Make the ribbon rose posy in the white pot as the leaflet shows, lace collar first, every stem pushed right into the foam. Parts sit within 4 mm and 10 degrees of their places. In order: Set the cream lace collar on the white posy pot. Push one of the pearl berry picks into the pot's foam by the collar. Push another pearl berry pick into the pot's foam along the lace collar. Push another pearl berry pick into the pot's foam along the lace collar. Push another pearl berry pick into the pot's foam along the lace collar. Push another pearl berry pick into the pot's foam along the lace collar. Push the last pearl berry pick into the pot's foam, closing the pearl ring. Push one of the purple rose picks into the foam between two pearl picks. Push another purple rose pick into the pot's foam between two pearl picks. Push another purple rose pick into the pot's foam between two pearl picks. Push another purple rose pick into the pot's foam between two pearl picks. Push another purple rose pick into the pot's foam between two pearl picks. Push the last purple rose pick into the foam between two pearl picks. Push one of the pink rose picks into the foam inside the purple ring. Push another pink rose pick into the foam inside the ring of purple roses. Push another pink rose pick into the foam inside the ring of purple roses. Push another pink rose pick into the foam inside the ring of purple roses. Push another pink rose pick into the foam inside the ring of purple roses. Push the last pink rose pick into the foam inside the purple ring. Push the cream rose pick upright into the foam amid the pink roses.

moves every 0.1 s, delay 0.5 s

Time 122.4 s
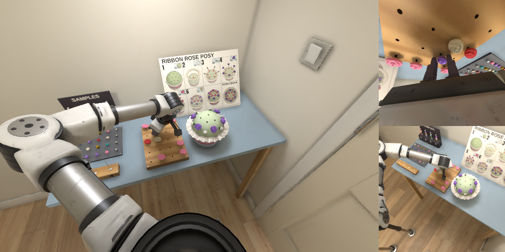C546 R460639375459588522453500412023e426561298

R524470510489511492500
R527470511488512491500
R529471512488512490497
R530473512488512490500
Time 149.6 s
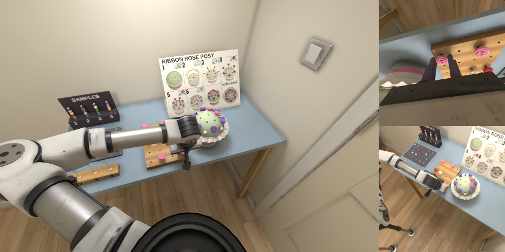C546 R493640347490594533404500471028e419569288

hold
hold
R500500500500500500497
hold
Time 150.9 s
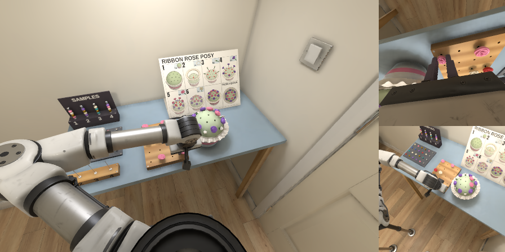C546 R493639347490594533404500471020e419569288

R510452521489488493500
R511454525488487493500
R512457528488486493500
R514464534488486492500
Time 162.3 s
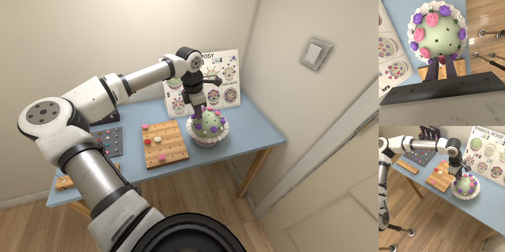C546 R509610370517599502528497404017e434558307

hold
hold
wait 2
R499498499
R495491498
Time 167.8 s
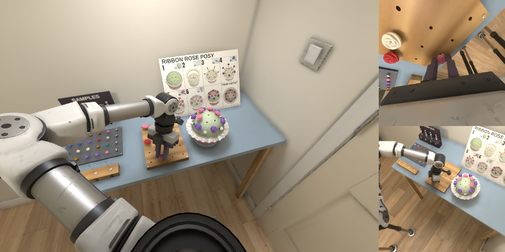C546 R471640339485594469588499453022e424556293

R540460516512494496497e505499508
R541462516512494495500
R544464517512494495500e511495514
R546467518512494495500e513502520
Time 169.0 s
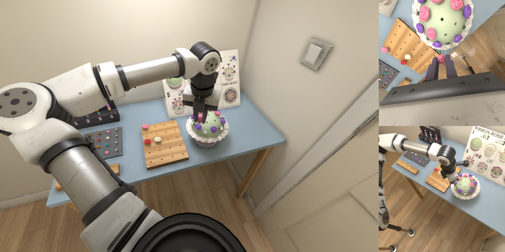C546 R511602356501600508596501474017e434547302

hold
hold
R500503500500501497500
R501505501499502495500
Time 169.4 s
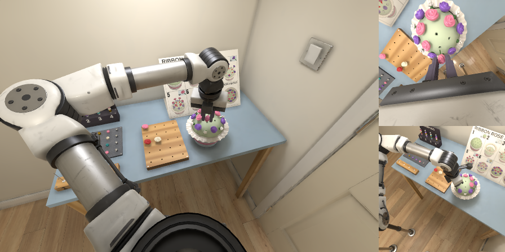C546 R516604359504598517597500477017e436547305

R501507503
R501509505
R501511506500501500500
R502513507
R502513507
R502512507
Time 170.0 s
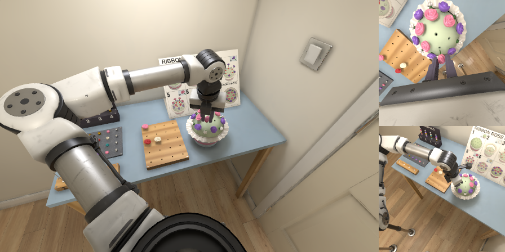C546 R516606359508598516597497476017e434549304

R501507504
hold
hold
R500501500500500500516
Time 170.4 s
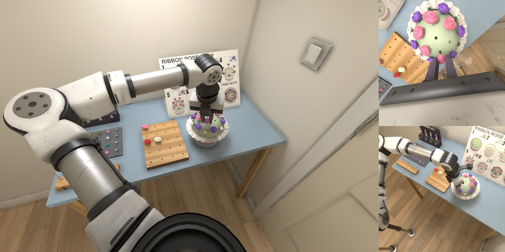C546 R517610361509598516597495474017e435552306

hold
hold
hold
hold
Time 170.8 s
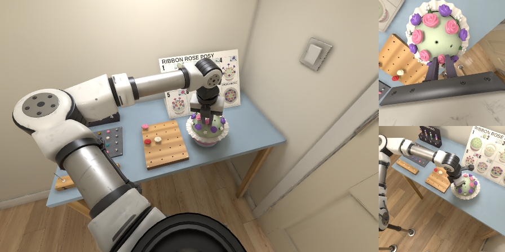C546 R517613363509598516597495475017e435553307

hold
R500495498
R498486494499498500500
R492481493497495500503
R483481497495490499500
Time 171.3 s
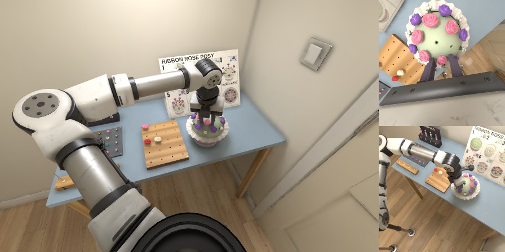C546 R517613363509598516597495475033e435554307

R474488503493485498500
R467495507491483498500
R461502510491483499500
R458506513491483499500
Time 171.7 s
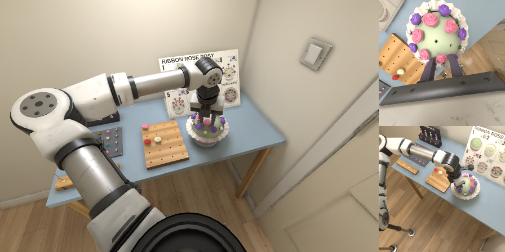C546 R517612363509598516597495475033e435552306

R456509514491483498500
R455512515491483498500
R454515515491484499500
R456517515492484499500
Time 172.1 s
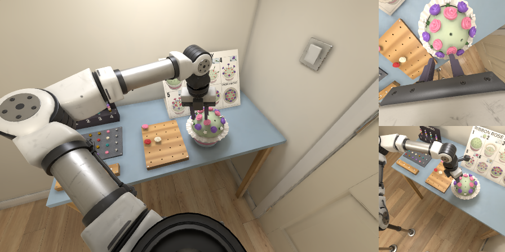C546 R508605362509599508599492494036e432550302

R457518514492483499500
R457520514492483498500
R458522514491483499500
R459524513491484499500
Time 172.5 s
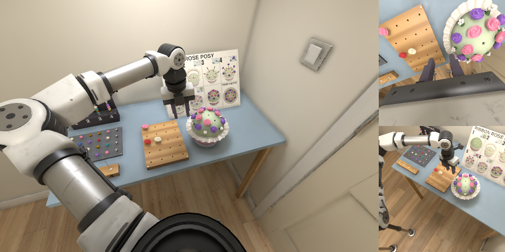C546 R490609368511599497598490519036e429553298

R462525513492484499500
R463525512492484499500
R466525511493485499500
R470524509493487499500
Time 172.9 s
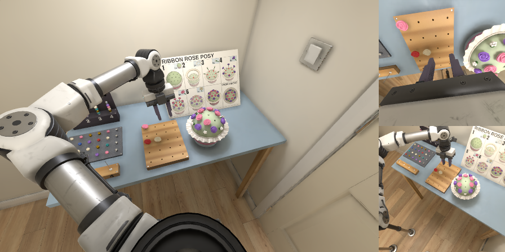C546 R473616374515598488590491542036e427558298

R478519507495490500500
R489510504
R497503502
hold
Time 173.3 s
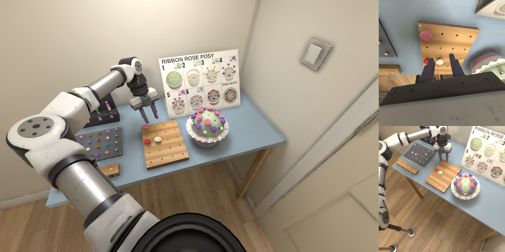C546 R456626379521596480578496563036e428565302

R500500500500499500500
hold
R499500500500500500500
hold
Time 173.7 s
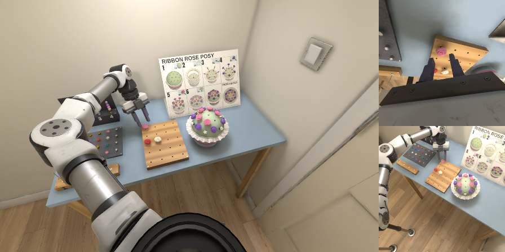C546 R447633382525594476568500573036e430570306

R500500500
R501501500
R500507500
R500514501501501500500
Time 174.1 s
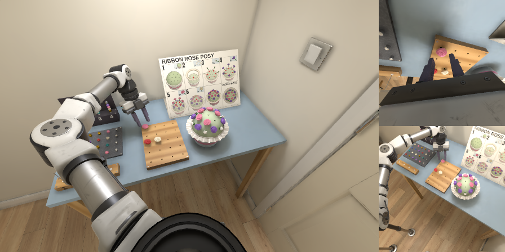C546 R447633382525594477568500574036e430570306

R500517501
R500514500
R500507500
hold
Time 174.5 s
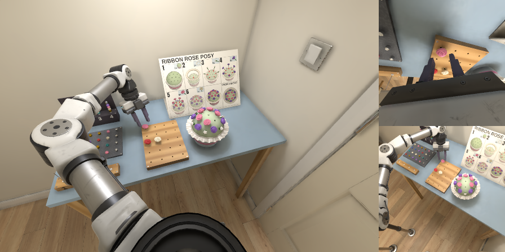C546 R447634382525594477568500573036e430570306

R500500500
R500500500500500500497
hold
hold
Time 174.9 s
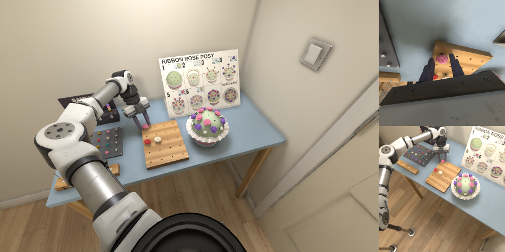C546 R447639382525594477569500573036e430573306

R500500500500500500497
hold
R500500500500500500497
hold
R500500500500500500497
hold
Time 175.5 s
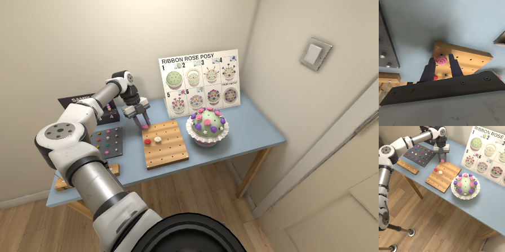C546 R447640382525594477569500573033e430574306

hold
R500500500500500500497
hold
hold
R500500500500500500497
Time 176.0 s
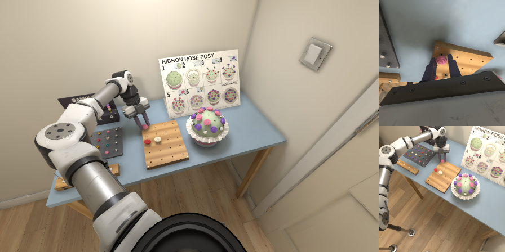C546 R447640382525594477569500573027e430574306

hold
R500499500
R500491500500500500497
R502482499
R511472497501500501500
R522467495503500503497
R531463493504500504500
R536461492505500505500
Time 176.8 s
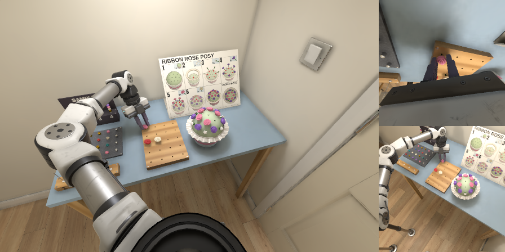C546 R447640382525594477569500573023e430574306

R539461491505500505497e500474492
R542463491505500505500
R543466490505500505500
R544468489505500505500
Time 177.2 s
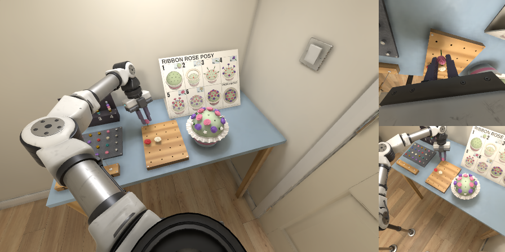C546 R453628381522595480569500573020e429567304

R547471488505500505497
R549475489505500505500e512484507
R550479488504500505500e512494512
R551483487504500505500e513500516
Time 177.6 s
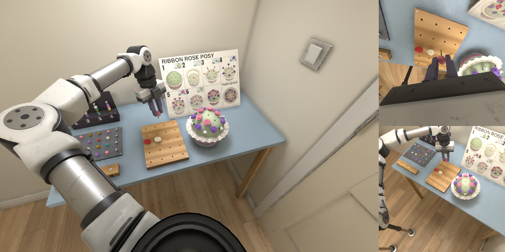C546 R469612377515598487569500573019e429556300

R552487487505500505500e517500519
R553490487505500505500e521494519
R552493488505500505500e524497522
R550497488505500506500e526500524
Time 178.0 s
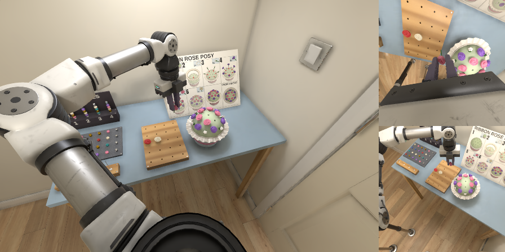C546 R488601373507600494569500573018e433546301

R546504489505500506500e528500523
R541510491505500506500
R530519495505500505500
R518524498505500504500
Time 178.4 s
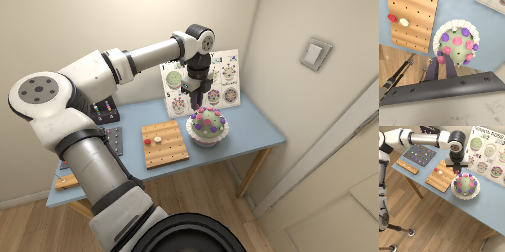C546 R509596367499600501568500573017e440546308

R507519500
R502509500501500501500
hold
hold
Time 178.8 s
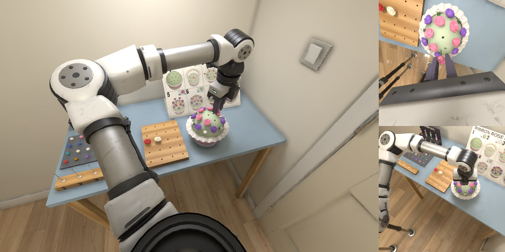C546 R527598363490599508568501573017e451544317

hold
R499504501501500501500
R497508502
R496510502501500501500
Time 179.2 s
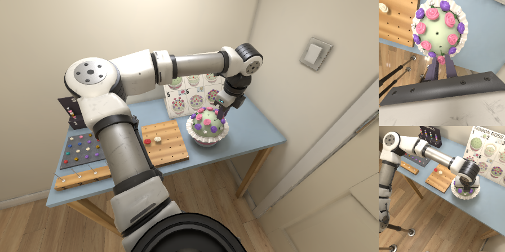C546 R530605363487599512568500573017e455545320

R496510503
R496510504
R495511505
R495511504
R496510504
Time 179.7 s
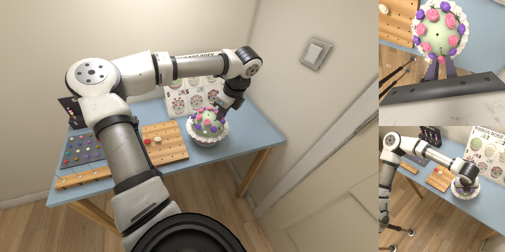C546 R529606364486598513568500573017e455545320

R497507502
hold
hold
R500502500
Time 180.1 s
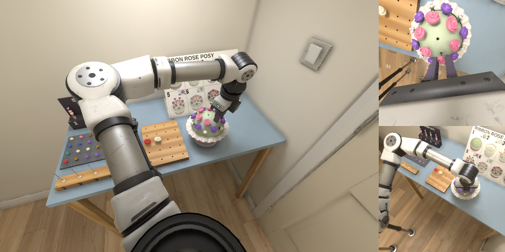C546 R528611365486598513568500573017e454547320

hold
R500500500
hold
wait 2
R500500500500500500516
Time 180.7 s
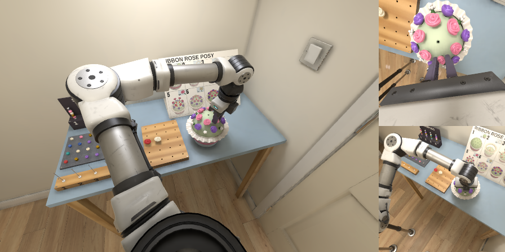C546 R527612366486598513568500573017e453548320

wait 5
R501497499
R504489496500499500500
R500480494499496499500
R486475493498491496500
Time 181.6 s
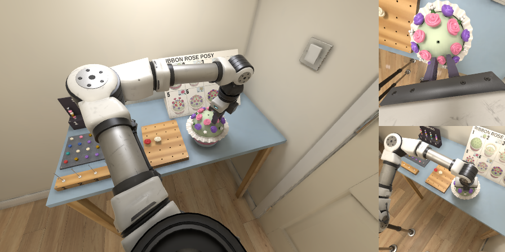C546 R527612366486598513568500573030e453548320

R469477495497486493503
R456484497497484492500
R449492499497485492500
R447498500497486493500
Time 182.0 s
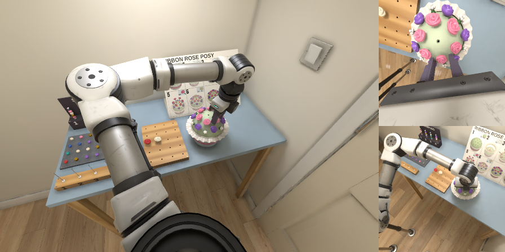C546 R527611365486598513568500574033e454547320

R447504500497486493500e465515468
R449511500497486493500e468519470
R451519500497486493500e471521471
R456525500497486494500e476521474
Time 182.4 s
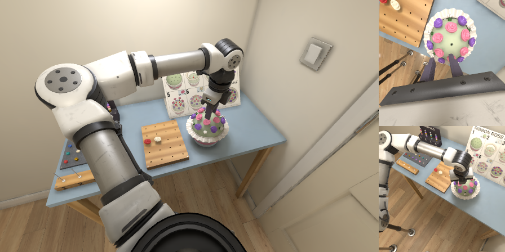C546 R517602363492599508555498584033e445545312

R460529499498486494500
R464532499498486494500
R467534500498487494500
R470536500498488494500
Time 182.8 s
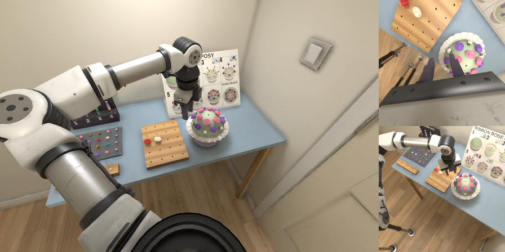C546 R496603363502600504537496593036e430550299

R473536500498489494500
R476535499498489495500
R481529500498491496500
R489517500499495498500
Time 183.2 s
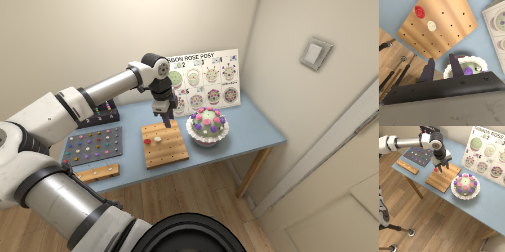C546 R479614363511599501517497598036e421559288

R496506500
hold
hold
hold
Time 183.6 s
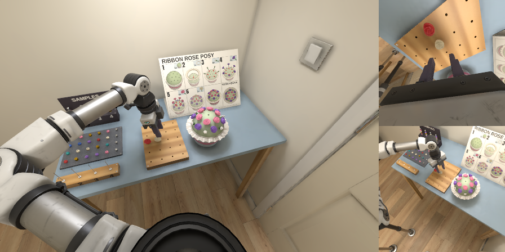C546 R468629363519598501501499600036e416569282

R500507500
R500514500
R500517500
R500513500501500500500
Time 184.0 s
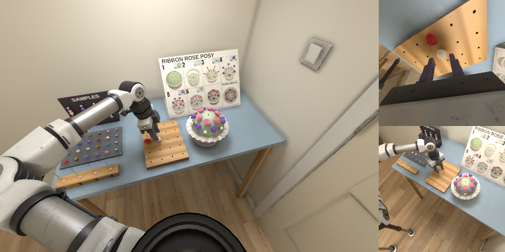C546 R465633363521598501496500600036e416572280

R500508500
R500503499
hold
R500499500500500500497
hold
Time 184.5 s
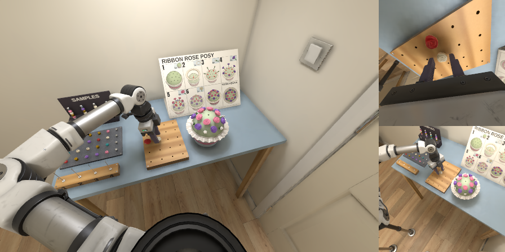C546 R465637363521598501496500600036e416573281

hold
R500500500500500500497
hold
R500500500500500500497
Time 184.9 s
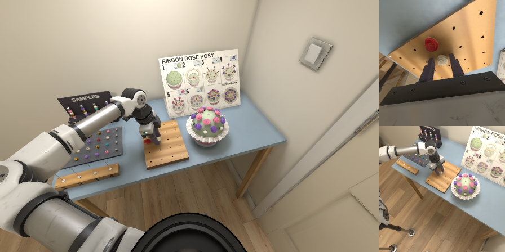C546 R465639363521598501496499600036e415574280

hold
R500500500500500500497
hold
hold
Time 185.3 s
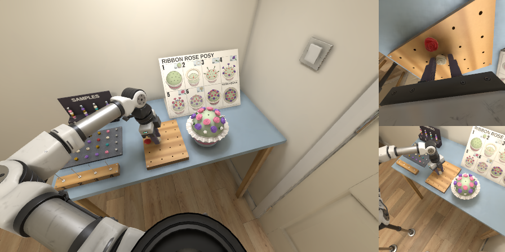C546 R465639363521598501496499600030e415574280

R500500500500500500497
hold
hold
R500501500500500500497
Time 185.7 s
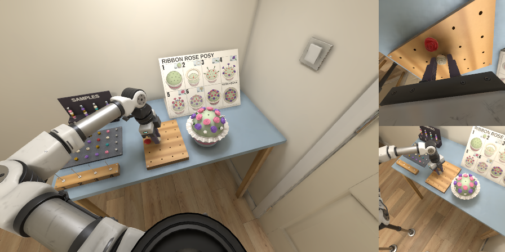C546 R465639363521598501496499600026e415574280

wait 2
R500492500500500500497
R502481501
R509468502500502500500e503488506
R518460503500503500497
R526455505500505500500
R530453506500505500500
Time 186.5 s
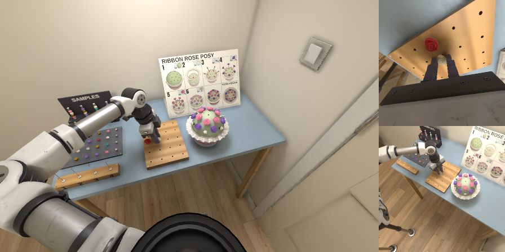C546 R465639363521598501496499600022e415574280

R535453507499506500497
R538455507499506500500
R542459508500506500500
R545464508500505500500
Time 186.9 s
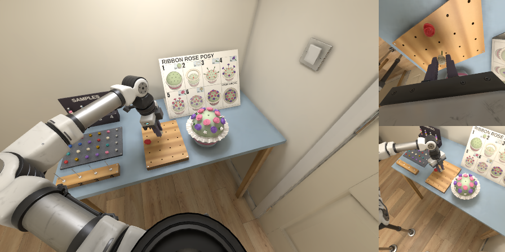C546 R470626363521598501499499600020e416570282

R549471509500505500497
R553479510500505499500
R554487510500506499500e530494533
R551495509500506500500e530499532
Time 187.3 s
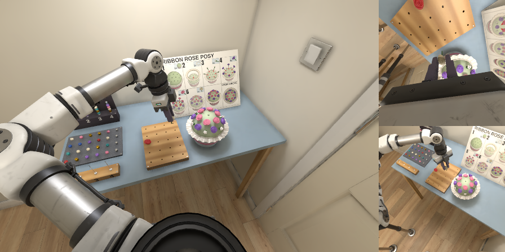C546 R482610366520598499506500600018e422560291

R540507507500505500500e524505526
R528516506500504500500e516507518
R515515503500503499500
R506508501
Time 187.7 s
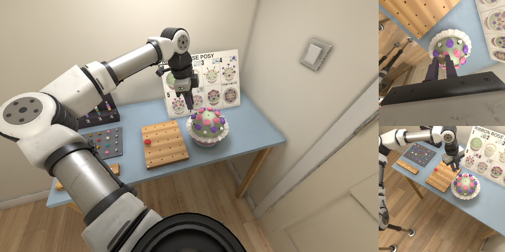C546 R501597370520598497514500599017e432552303

hold
hold
hold
R500502500497500499500
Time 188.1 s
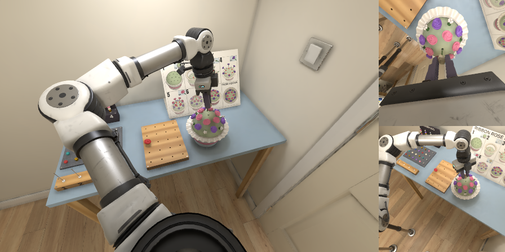C546 R518599373520598495521501598017e442553314

R500504499494500498500
R500508499
R500510499498500499500
R500512500
R500514500
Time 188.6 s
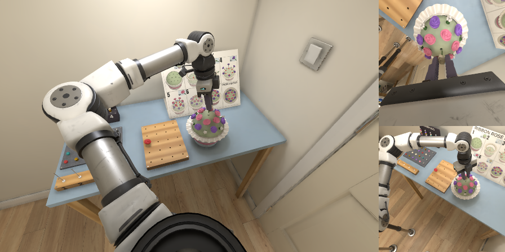C546 R520601373520598495522500597017e443554314

R500516500
R500514500
R500509500
R500504499
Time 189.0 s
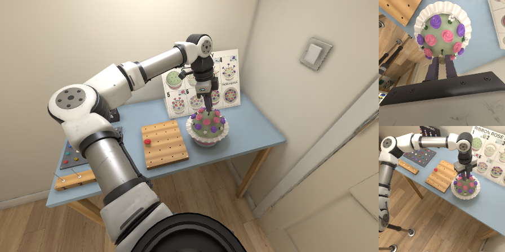C546 R520603372522597490522505597017e443557316

hold
hold
R500500500500500500500
hold
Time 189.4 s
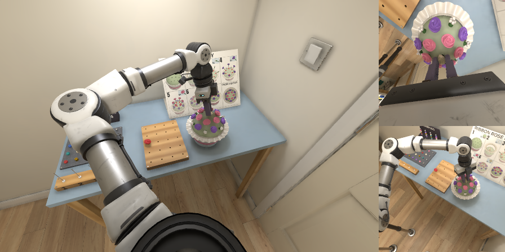C546 R520609373523597490522505597017e442559316

hold
hold
R500500500500500500516
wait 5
R500497500
R500488500499500501500
